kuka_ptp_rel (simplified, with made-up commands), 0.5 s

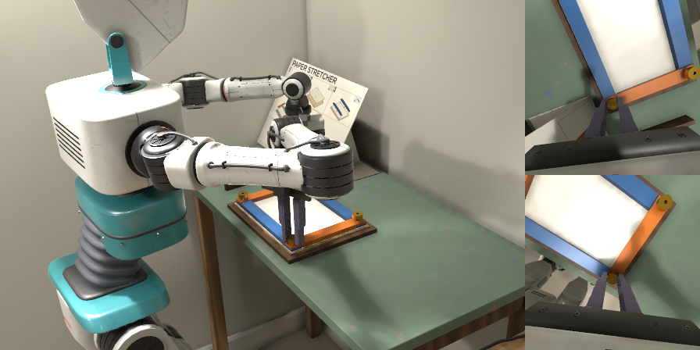R joints 101 63 -107 134 -91 82 52, 323 -238 46, 0 0 -100, 31 -95 0, 24. L joints 80 4 -77 64 76 -97 -52, 531 1 47, 0 0 -100, -94 35 0, 23. Torso joints 339. Base. Camera -365 -1206 771, 49 76 -43, 82 -56 -7

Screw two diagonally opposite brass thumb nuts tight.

R: PTP_REL {A1 1.51, A2 0.09, A3 -1.29, A4 0.10, A5 0.54, A6 -0.60, A7 42.34}
R: GRIP(18.2)
L: PTP_REL {A1 1.90, A2 0.20, A3 -2.90, A4 -0.28, A5 3.07, A6 1.50, A7 -42.40}
L: GRIP(18.2)
SET_torso({t1 -1.7})
